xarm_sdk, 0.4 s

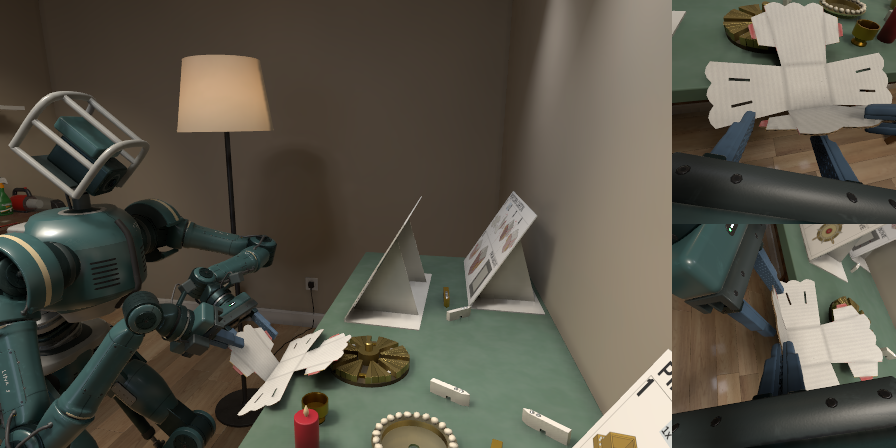R 458 -87 851, 53 63 -57, 73 0 68, 1. L 476 -6 815, 82 -21 -54, -31 -94 -12, 66. Base. Camera 869 -835 1291, -24 94 -22, 97 25 -1
right.set_servo_cartesian([457.9, -86.6, 850.8, 129.7, -27.4, 119.0])
right.set_gripper_position(8)
left.set_servo_cartesian([476.0, -5.7, 815.4, -167.9, -56.7, -28.7])
left.set_gripper_position(510)
base.move(0.0, 0.0, 0.0)

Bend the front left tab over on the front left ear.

right.set_servo_cartesian([458.1, -86.7, 850.5, 129.8, -27.4, 118.9])
right.set_gripper_position(22)
left.set_servo_cartesian([476.2, -21.9, 816.4, -165.6, -56.6, -31.7])
left.set_gripper_position(340)
